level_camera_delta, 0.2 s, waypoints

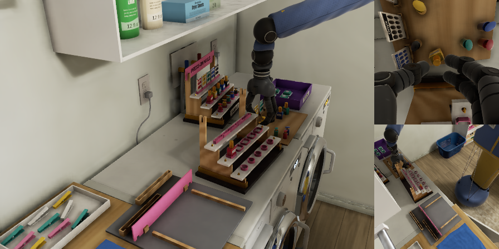R 263 642 1265, 1 100 -1, 75 -1 -66, 23, tips 0 -23 176, 15 22 178, -15 23 178. Camera 720, -2 46 89, 100 4 0

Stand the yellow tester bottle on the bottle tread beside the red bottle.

R500508500500500500496t500504500i500496500m500497500
